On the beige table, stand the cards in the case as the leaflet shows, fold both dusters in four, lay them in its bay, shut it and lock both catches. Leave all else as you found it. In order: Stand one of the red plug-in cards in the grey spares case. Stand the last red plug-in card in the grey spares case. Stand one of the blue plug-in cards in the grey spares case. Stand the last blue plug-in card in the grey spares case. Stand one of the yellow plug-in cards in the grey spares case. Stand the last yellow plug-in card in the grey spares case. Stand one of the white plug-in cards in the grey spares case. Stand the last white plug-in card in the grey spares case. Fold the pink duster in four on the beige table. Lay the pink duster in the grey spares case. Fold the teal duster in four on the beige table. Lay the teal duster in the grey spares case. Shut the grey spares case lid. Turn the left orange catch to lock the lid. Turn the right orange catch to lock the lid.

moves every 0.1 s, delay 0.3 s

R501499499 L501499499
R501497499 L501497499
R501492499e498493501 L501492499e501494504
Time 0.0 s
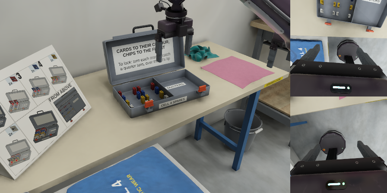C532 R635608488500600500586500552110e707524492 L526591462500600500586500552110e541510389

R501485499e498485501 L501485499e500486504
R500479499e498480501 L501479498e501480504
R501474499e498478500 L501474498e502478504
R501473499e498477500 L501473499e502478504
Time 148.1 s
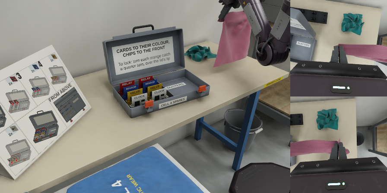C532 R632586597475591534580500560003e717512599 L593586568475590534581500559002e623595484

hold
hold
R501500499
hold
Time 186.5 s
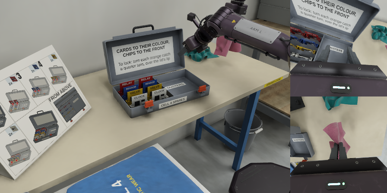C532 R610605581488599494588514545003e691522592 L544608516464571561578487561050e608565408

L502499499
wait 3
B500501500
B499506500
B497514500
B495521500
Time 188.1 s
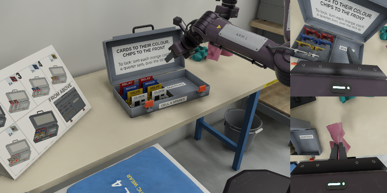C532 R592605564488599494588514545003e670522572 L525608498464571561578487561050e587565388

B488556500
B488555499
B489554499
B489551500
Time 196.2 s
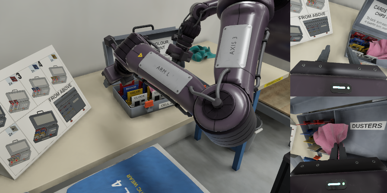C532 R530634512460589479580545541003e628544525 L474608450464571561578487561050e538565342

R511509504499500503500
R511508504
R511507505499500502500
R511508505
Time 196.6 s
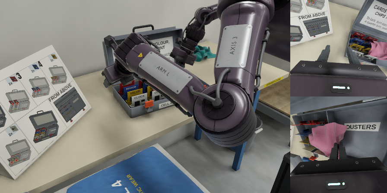C532 R534639514458588479578547540003e633547526 L474608450464571561578487561050e538565342

R511507504
R511506505
R511506505
R512505505e505499501
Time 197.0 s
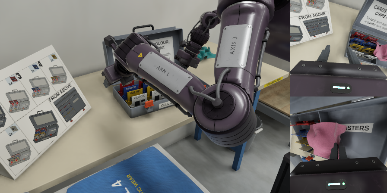C532 R538643517456587477577550540003e637549527 L474608450464571561578487561050e538565342

R512505505e506499501
R511505505e506502500
R511506504e506502500
R512505505e506501501
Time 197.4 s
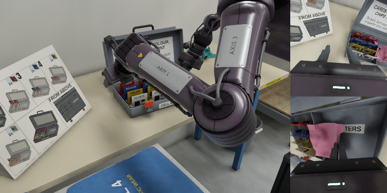C532 R543645519456587477577549540003e640549527 L474608450464571561578487561050e538565342

R512505505e505500501
R511505504
R511505505
R511506505
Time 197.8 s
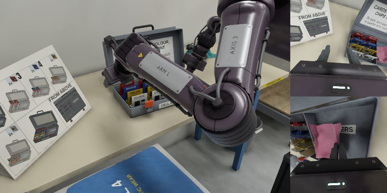C532 R548648522456587478577550540003e643549528 L474608450464571561578487561050e538565342

R509504504
R507503502
R505501501
R503500500
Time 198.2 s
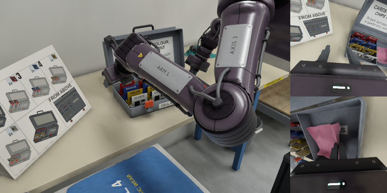C532 R552651524456587477577550540003e646550528 L474608450464571561578487561050e538565342

hold
hold
R503501500500500499500
R505502501501500498500
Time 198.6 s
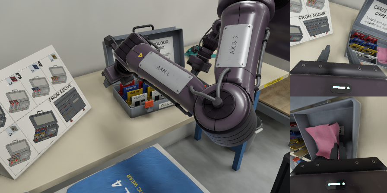C532 R553652524456587477577550540003e646550528 L474608450464571561578487561050e538565342

R505502502502500497500
R505502502502500497500
hold
R504501501
hold
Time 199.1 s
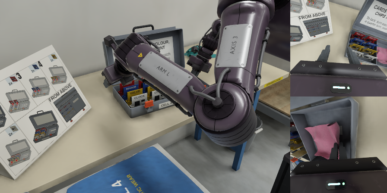C532 R554652525458588479579547541003e645550528 L474608450464571561578487561050e538565342

hold
R502500500500501499515
hold
R501500500
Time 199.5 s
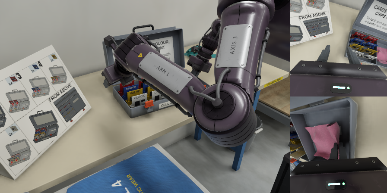C532 R554653525459589479579546541003e646550528 L474608450464571561578487561050e538565342

R499499499
R500499499
R500498499
hold
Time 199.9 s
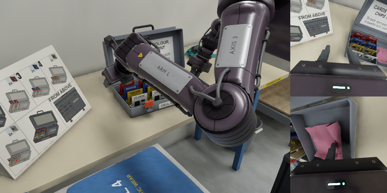C532 R554653525460589479580545540018e645550528 L474608450464571561578487561050e538565342

R501497499
R502495500
R503493501
R505491501
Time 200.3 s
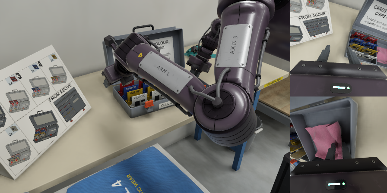C532 R554652525460589479580545540018e645550528 L474608450464571561578487561050e538565342

R506488502
R508486503
R510483503
R510479504e511486505
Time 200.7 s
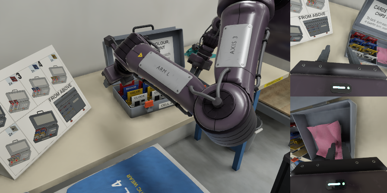C532 R555648525459589479580545540018e648548529 L474608450464571561578487561050e538565342

R511476505e512484505
R513475505e514485504
R513475505
R511479504
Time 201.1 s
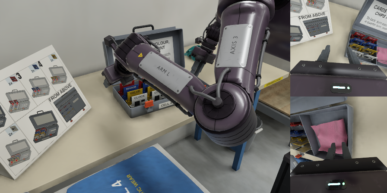C532 R559640527460589480580545540018e653542531 L474608450464571561578487561050e538565342

R508484503
R505491501
hold
hold
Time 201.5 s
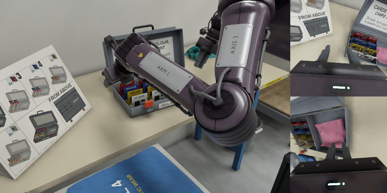C532 R564630529460589480580545540018e660537532 L474608450464571561578487561050e538565342

R501500500
R501500500
hold
B501497500
B503491500
B505481500
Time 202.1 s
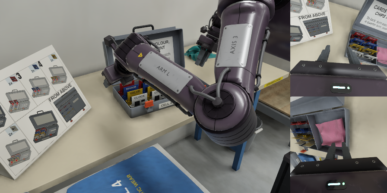C532 R564630530460589479580545540018e660537532 L474608450464571561578487561050e538565342

B508471500
B510462500
B513455500
B514448500
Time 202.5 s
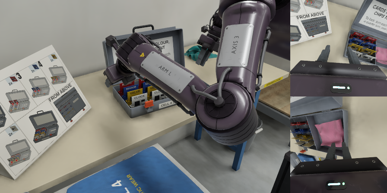C532 R567630533460589480580545540018e665537538 L477608454464571561578487561050e543565348

B516443500
B517440500
B517437500
B517436500
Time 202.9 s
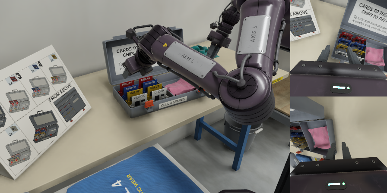C532 R583630550460589479580545540018e681537554 L493608471464571561578487561050e559565365

B518437500
B517440499
B515444499
B514449500
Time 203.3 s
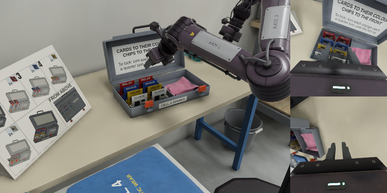C532 R603630571460589479580545540018e702537576 L514608492464571561578487561050e579565386

B513455501
B510463500
B508472500
B505481500
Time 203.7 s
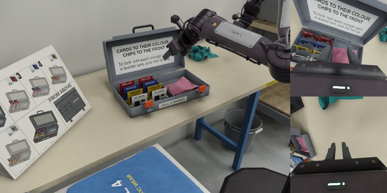C532 R621630590459589479580546540018e718537593 L531608511464571561578488561050e596565404

B503490500
hold
hold
hold
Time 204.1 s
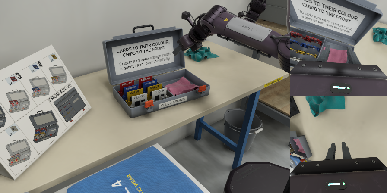C532 R630630599459589479580546540018e725537600 L540608519464571561578488561050e603565411

hold
hold
L504499502
R501500502501500499500 L509500507499501500500
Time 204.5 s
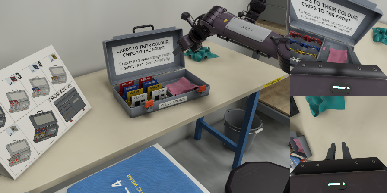C532 R629630598460589479580545540018e725537600 L539608518464571561578487561050e602565411

R500500505502500498506 L515501513498501500500
R499502508502499497500 L522503522496502500500
R499503509503499495510 L529504529495503501500
R498503511504499495500 L532504532495503501500
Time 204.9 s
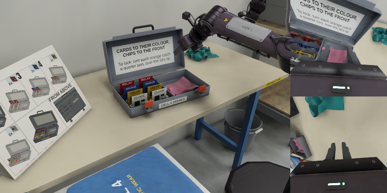C532 R629630599461590480580544540018e724537600 L542608521465571560579488560050e601566412

R499502512504499495514 L533504532495503500500
R499502512504499495500 L534504532495503500500
R499502511504499495504 L534504532495503500500
R499502510503500495500 L533504531495504500500
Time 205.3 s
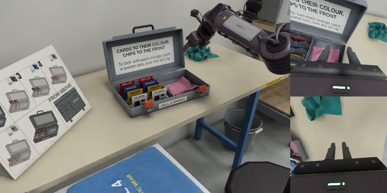C532 R628632604467593484582537544032e717536601 L554610534466576556581493558050e590570421

R499502511503500495505 L532505531495504500500
R499502511504499495500 L528507532495503500500
R499502511504499495504 L523509534494502499500
R499502512504499495500 L516512536492502496500
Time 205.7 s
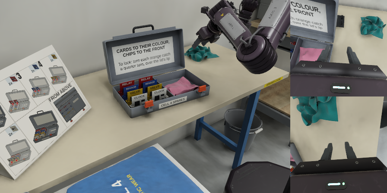C532 R627633609475596489585528546041e710535600 L568613549469580552584498554050e585580439

R499502512504499495504 L510515538491501494500e540527575
R499503511504499496500 L507517539490500494500e539515568
R499502510503500496504 L506518538490500494500e528504558
R499502510503500495500 L505518537490500494500e510494552
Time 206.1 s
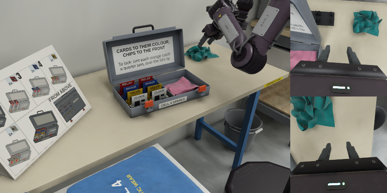C532 R626634614482598494585518549049e702534599 L576617565473586544586500552050e597593467

R498501510504499495504 L502519537490500494500
R498501510504499495500 L500519538490500494500
R499501511504499495500 L500518536490499494500
R499501508503499496500 L501514529492499495500
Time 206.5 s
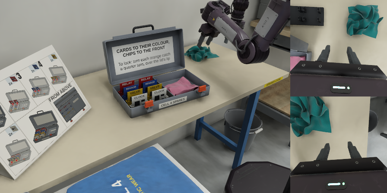C532 R625636620490599499586510550057e694534597 L578626583482594529586500551050e604591491

R500500505502500497500 L500509519495499497500
R501499501 L500504508498499498500
R501498499501500500503
hold
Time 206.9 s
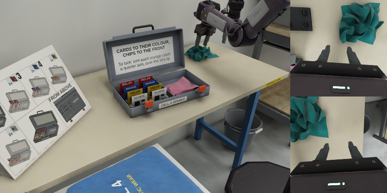C532 R624637625496600503586501551057e688534594 L578633598490598515586501551050e599582508

hold
hold
R501500499
L500499499
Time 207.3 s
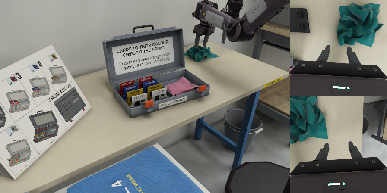C532 R624636625497600504586500551060e687534594 L578634599491599514586500552050e598581508

hold
hold
hold
hold
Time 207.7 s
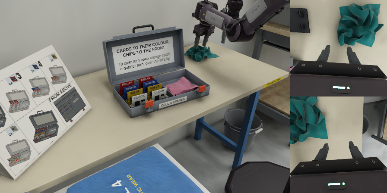C532 R624637625497600504586500551060e687534594 L578634599491599514586500552050e598581508

R501499498 L500499497
hold
R501499498 L500499498
R501499498
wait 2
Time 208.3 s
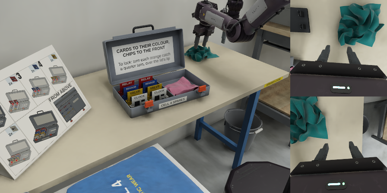C532 R624637625497600504586501551060e687534594 L578634598491599514586500552050e598582508

L502501499
L503505501499500499497
L504511502498500499500
L506515504497501498500
L507518504496500498500
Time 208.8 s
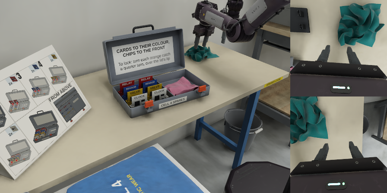C532 R624637625497600504586501551060e687534594 L578635599492599514585500552050e598581509

L507517504497500498500
L505515502498500499500
L503513500499500499500
L502512500
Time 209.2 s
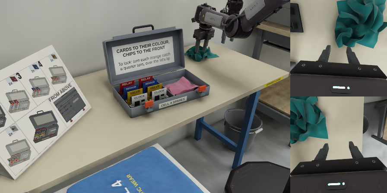C532 R624637625497600504586501551060e687534594 L581643601495600508586500551047e597578513

L501511499
L501511498
L501511498
L501509498
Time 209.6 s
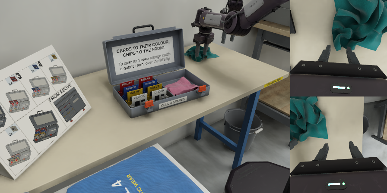C532 R624637625497600504586501551060e687534594 L581649602495600507586500552047e596576514

L500505498
L501502499
L501500499
hold
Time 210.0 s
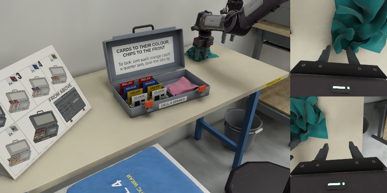C532 R624637625497600504586501551060e687534594 L581654602495600507586500552047e596576514

hold
L501499498500500500489
hold
hold
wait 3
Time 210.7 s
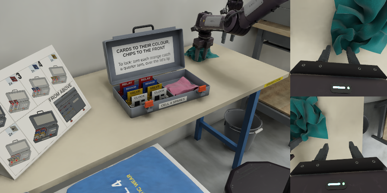C532 R624637625497600504586501551060e687534594 L581654602495600507586500551039e596576515

L501498498500500500490
hold
hold
hold
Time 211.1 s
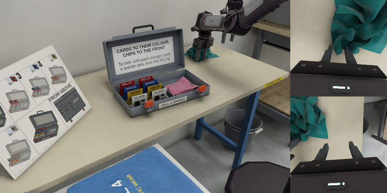C532 R624637625497600504586501551060e687534594 L581654602495600507586500551026e596576514

L500499499500500500490
hold
hold
hold
L501499498500500500492
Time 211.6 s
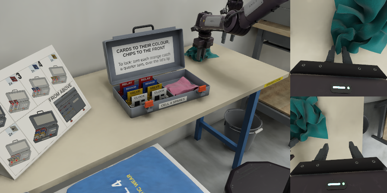C532 R624637625497600504586501551060e687534594 L581654602496600507586500551016e596576515

L501499498500500500492
L501498498500500500495
hold
hold
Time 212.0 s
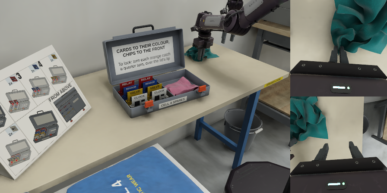C532 R624637625497600504586501551060e687534594 L581654602496600507586500551006e596576515

hold
hold
hold
hold
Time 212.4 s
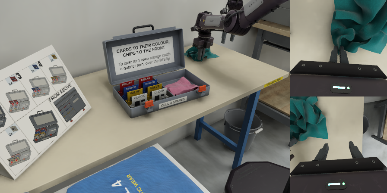C532 R624637625497600504586501551060e687534594 L581654602496600507586500551003e596576515

hold
L501499499
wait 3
L500497497
L498494495
L497492493
L496491493
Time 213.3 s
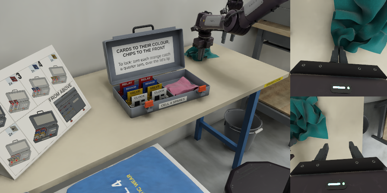C532 R624637625497600504586501551060e687534594 L581654602496600507586500551003e596576515

L495492492
L494493491
L492495489
L490497488
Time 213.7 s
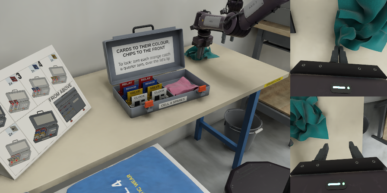C532 R624637625497600504586501551060e687534594 L579651599495600507586500551003e595578512

L489498488
L490498488
L490498488
L490499488
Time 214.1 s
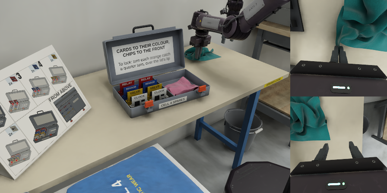C532 R624637625497600504586501551060e687534594 L575650595496600507586500551003e594579508

L492499490
L495499492e494497499
hold
L499498498
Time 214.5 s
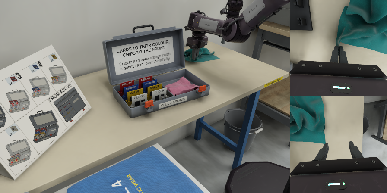C532 R624637625497600504586500551060e687534594 L570649590496600507586500551003e593581505

hold
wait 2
R497501496
R493504493501501500500
R488507489501503501500
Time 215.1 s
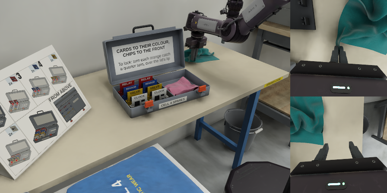C532 R624637625497600504586500551060e687534594 L569649589496600507586500551003e592581505

R485509487501504501500 L501499499
R483509486502503501500
R483509486502503501500
R484510486501503502500
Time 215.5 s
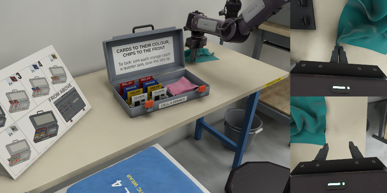C532 R619639622496600505587501549060e683537591 L569649589496600507586500551003e592581505

R484509487501504502500e481508484
R485509487502504501500
R485508487502503501500
R492505491e489513486
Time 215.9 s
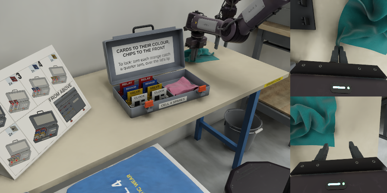C532 R611644616495600507590501544060e676541586 L569649589496600507586500551003e592580505

R498501497e496512491
Re500512494
Re501512494
Re501511494
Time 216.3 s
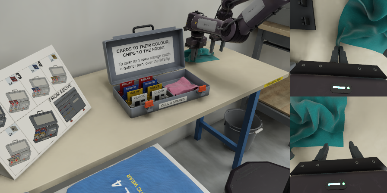C532 R605647612494599510591501541060e672545581 L569649589496600507586500551003e592581505

Re501510494
Re502510496
Re502510495
Re504513496
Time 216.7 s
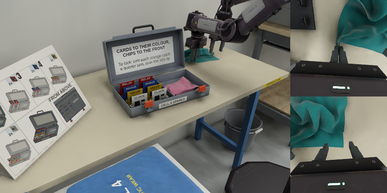C532 R605647612494599510591501541060e674550580 L569649589496600507586500551003e592581505

Re503511495
Re504513495
R503499498e504512495
Re503510495
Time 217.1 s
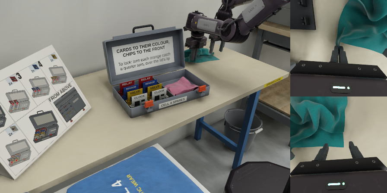C532 R605647612494599510591501541060e676555579 L569649589496600507586500551003e592581505

Re503511494
Re504512493
Re504512492
R501499498500500501497e503512492
